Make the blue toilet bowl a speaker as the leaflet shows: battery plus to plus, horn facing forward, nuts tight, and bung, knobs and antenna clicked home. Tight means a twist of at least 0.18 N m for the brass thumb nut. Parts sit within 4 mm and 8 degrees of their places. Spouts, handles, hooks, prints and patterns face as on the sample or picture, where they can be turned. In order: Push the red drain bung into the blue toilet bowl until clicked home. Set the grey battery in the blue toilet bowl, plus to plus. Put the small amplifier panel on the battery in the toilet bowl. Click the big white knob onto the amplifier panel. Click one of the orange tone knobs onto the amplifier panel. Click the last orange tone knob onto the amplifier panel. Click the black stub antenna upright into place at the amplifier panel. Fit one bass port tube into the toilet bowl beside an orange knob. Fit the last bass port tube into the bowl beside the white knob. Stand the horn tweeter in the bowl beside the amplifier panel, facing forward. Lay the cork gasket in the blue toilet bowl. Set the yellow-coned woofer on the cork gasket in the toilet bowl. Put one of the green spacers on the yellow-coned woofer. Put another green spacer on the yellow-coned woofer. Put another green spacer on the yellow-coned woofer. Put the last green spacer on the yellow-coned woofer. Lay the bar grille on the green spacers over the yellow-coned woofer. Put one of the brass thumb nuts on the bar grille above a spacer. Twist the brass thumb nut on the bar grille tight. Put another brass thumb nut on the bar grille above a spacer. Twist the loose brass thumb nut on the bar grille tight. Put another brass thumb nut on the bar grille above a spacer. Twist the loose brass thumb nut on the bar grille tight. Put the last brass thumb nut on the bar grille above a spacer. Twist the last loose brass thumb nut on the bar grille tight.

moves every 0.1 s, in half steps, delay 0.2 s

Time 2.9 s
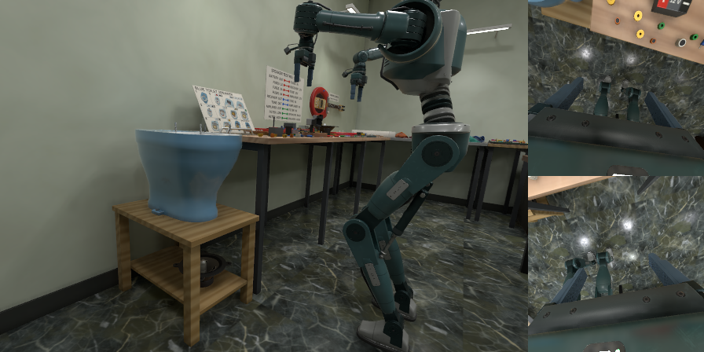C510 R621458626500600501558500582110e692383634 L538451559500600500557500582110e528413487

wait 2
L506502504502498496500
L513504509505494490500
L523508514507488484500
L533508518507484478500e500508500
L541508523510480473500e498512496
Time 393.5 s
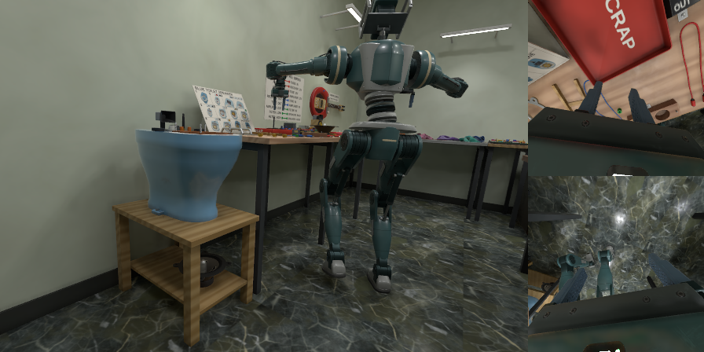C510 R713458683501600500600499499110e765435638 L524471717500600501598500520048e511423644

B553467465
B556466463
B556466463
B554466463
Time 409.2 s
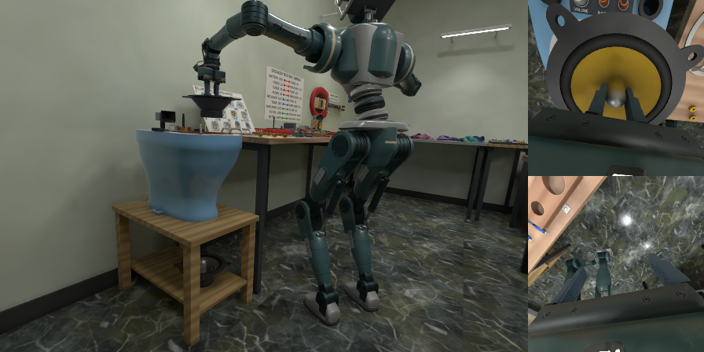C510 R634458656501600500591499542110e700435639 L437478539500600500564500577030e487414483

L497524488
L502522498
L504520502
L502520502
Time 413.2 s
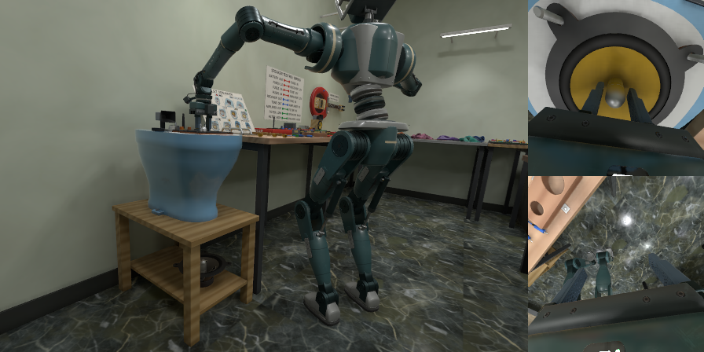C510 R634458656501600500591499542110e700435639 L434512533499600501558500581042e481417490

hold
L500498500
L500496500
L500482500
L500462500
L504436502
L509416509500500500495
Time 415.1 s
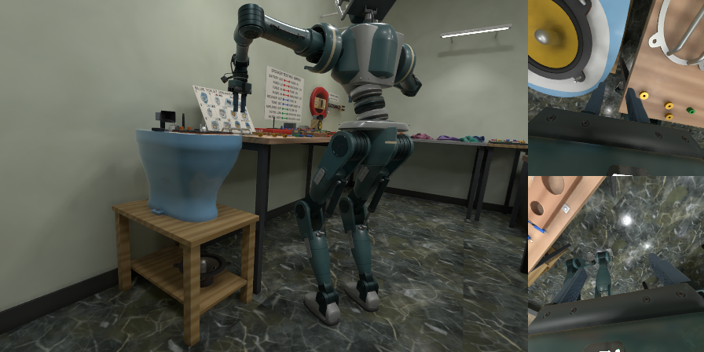C510 R634458656501600500591499542110e700435639 L472485565499600500559500581037e480417493

L584500568
L582500567
L582500567
L582500567e477520609
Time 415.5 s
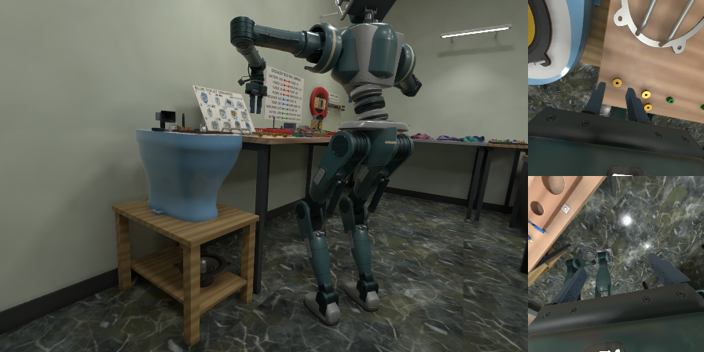C510 R634458656501600500591499542110e700435639 L490485579500600500559500581037e472423510

L584502568e485522613
L584504568e494524618
L582510566
L576516563
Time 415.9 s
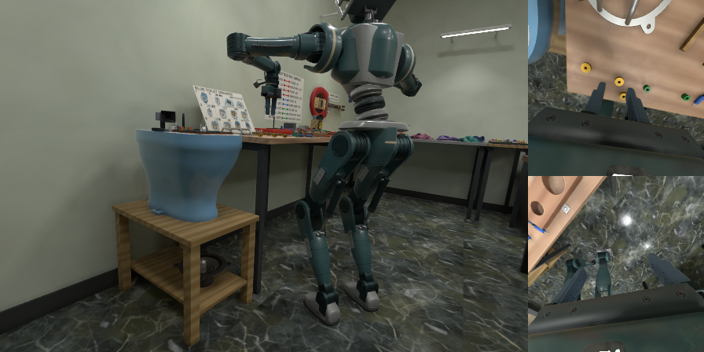C510 R634458656501600500591499542110e700435639 L508485594500600500559500581037e468428534

L559526548
L538534533
L519538515
L506538504
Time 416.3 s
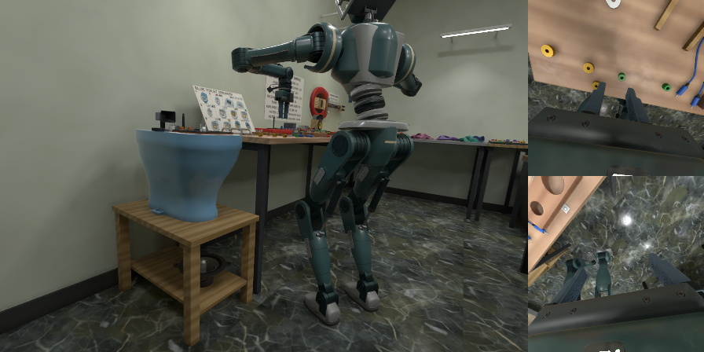C510 R634458656501600500591499542110e700435639 L523489606500600500558500581037e472434553

L500534500500502500500
L500530500
L500518498
hold
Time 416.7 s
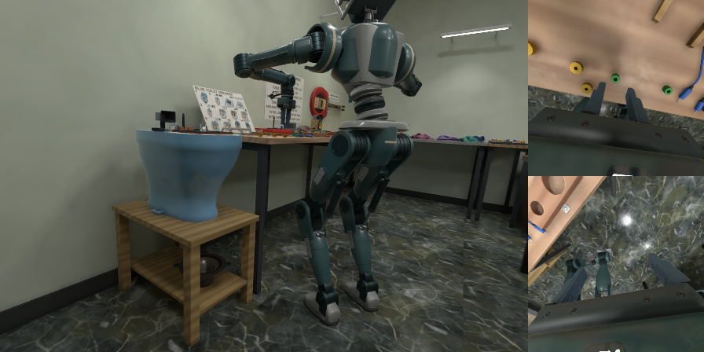C510 R634458656501600500591499542110e700435639 L524497607500600500559500581037e473437554

L498500500
hold
hold
hold
hold
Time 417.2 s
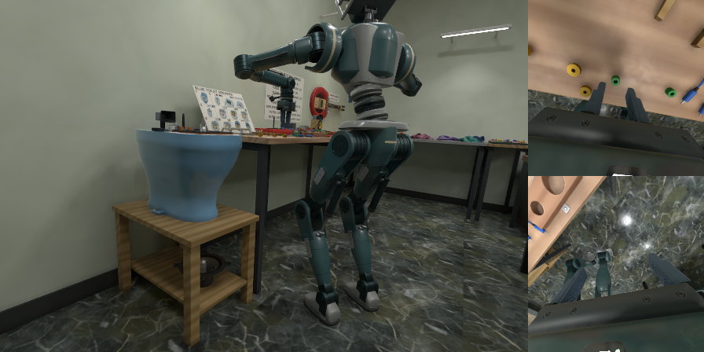C510 R634458656501600500591499542110e700435639 L524499607500600500559500581037e473438553

hold
L500502500
hold
L498502500
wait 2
L502514498
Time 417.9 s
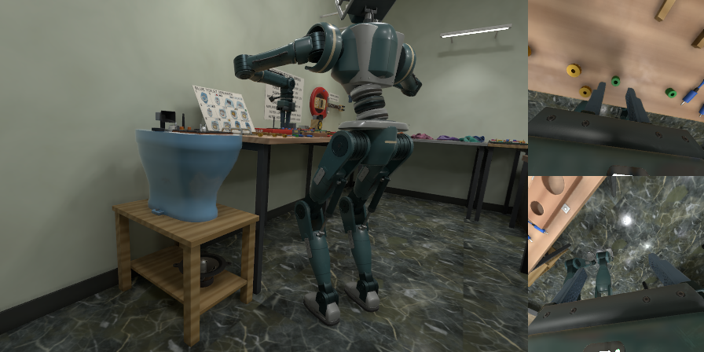C510 R634458656501600500591499542110e700435639 L524499607500600500559500581037e473438553

L502530498500500500493
L502540498e502512500
L500542500e502512500
L500536500e502512500
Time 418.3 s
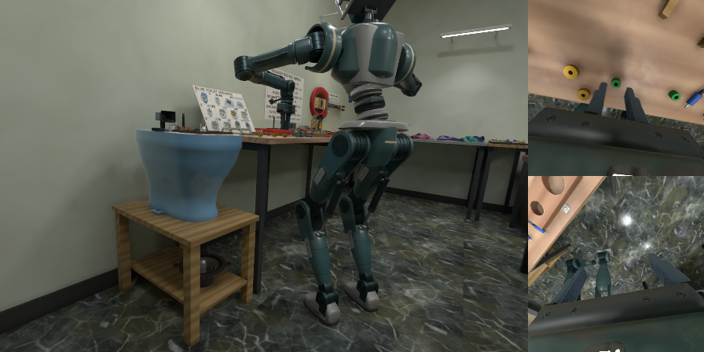C510 R634458656501600500591499542110e700435639 L524505606500600500559500581030e473440553

L500528500e502512498
L500514500e502506500
hold
L500500500
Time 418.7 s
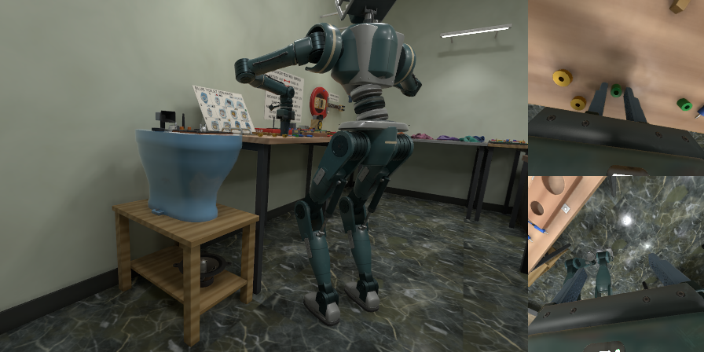C510 R634458656501600500591499542110e700435639 L524511606500600500559500581030e474442553

L500500500500500498470
hold
hold
hold
hold
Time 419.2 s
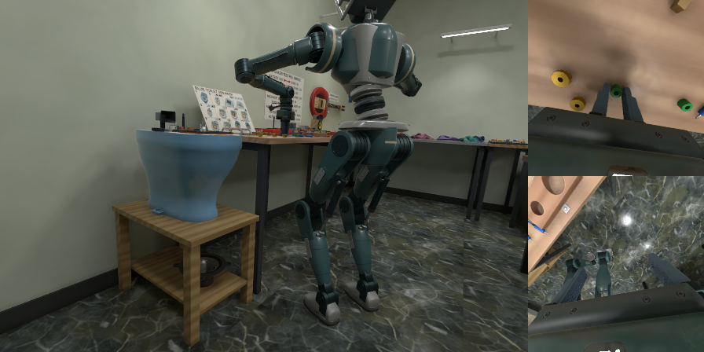C510 R634458656501600500591499542110e700435639 L524511607501600500559500581018e474442553

hold
L500482500
L498458500
L494432498
L489414491
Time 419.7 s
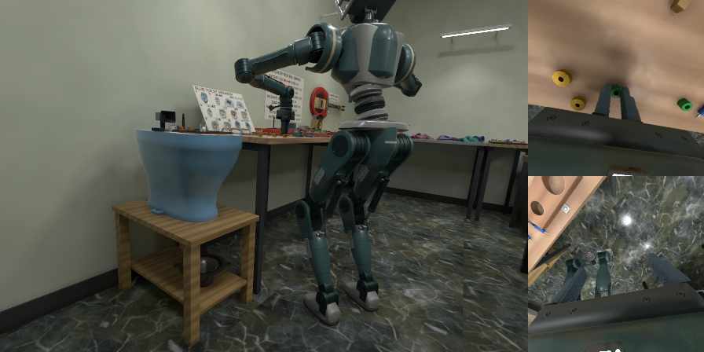C510 R634458656501600500591499542110e700435639 L524508607501600500559500581018e473440553

L473406482500500502500
L458410471
L440424460
L427442451
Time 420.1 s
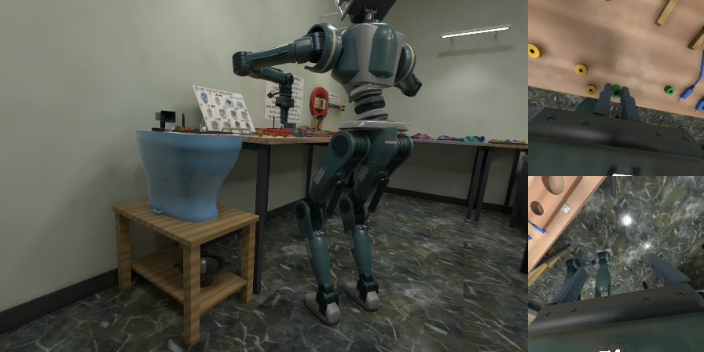C510 R634458656501600500591499542110e700435639 L520490604500600501559500581018e470432546

L417462444
L412476442
L408488440
L408498440
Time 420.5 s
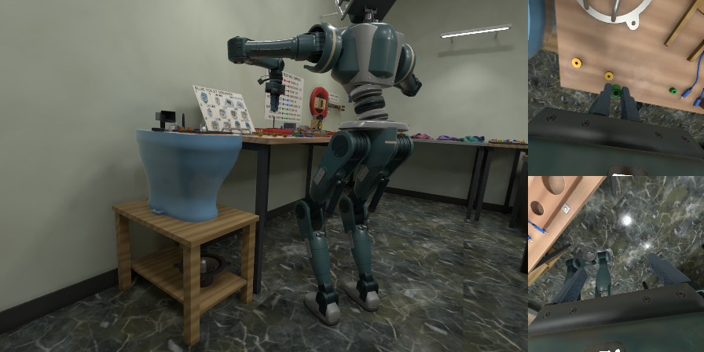C510 R634458656501600500591499542110e700435639 L504478593500600500559500581018e469425524

L410502440
L410500440
L410500438
L410500440
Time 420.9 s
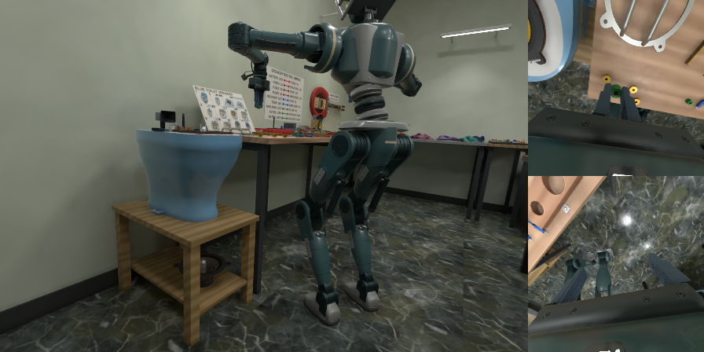C510 R634458656501600500591499542110e700435639 L484477580500600500559500581018e474420504

L408500440e525490452
L408500440e523498459
L408500440
L410500440
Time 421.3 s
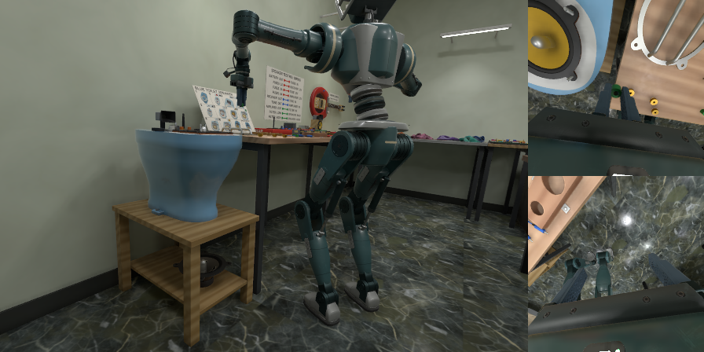C510 R634458656501600500591499542110e700435639 L464477567500600500559499581018e480418493

L410502438
L410502440
L408500440
L408500440
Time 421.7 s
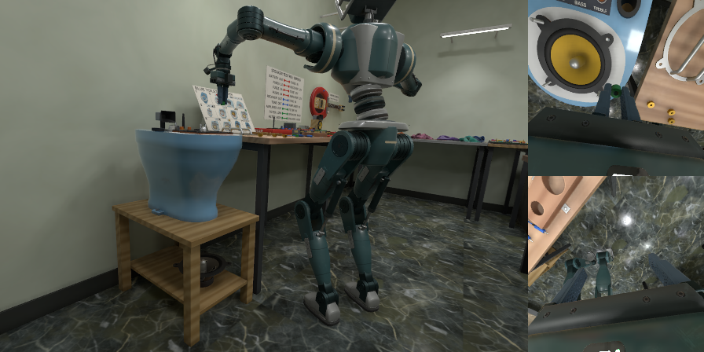C510 R634458656501600500591499542110e700435639 L442477552500600501559499581018e482416489

L410502440
L410504442
L410510442
L415516444
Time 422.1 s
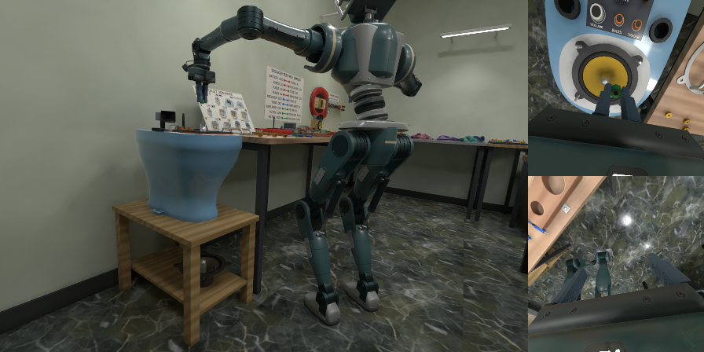C510 R634458656501600500591499542110e700435639 L425477540500600501559499581018e480417492

L433528457
L454536473
L477540486
L492538497
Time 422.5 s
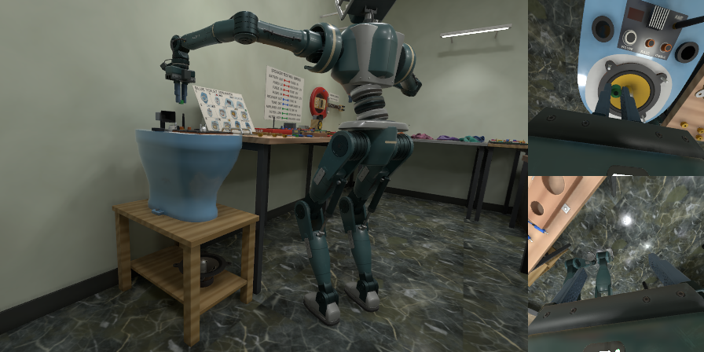C510 R634458656501600500591499542110e700435639 L408482529500600501559500581018e476419499

L500536502
L502532502
L500520500
L500506500
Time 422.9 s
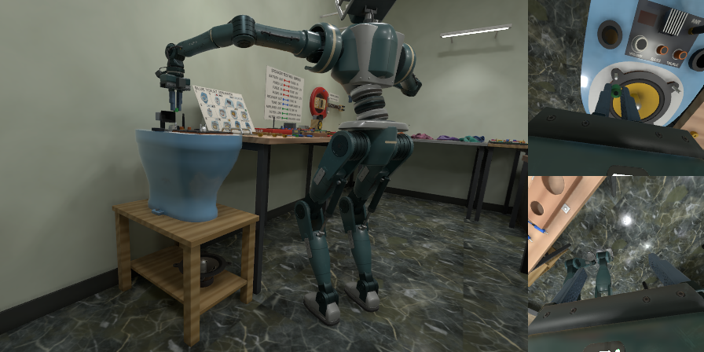C510 R634458656501600500591499542110e700435639 L407490528499600500559500581018e475420501

hold
hold
L500500500
hold
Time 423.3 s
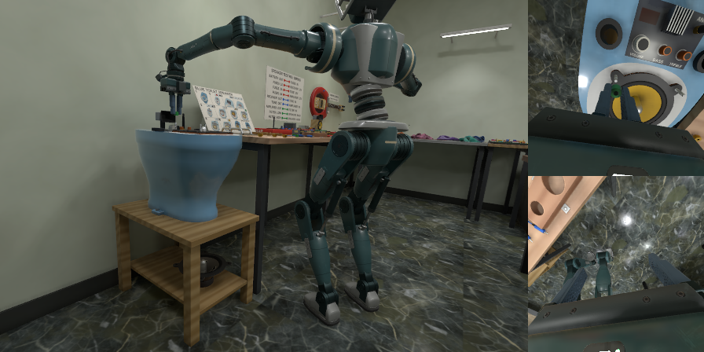C510 R634458656501600500591499542110e700435639 L407491528499600500559500581018e475420502

hold
L498514502
L496528502
L496532502500500498500
L498528502
L500526500
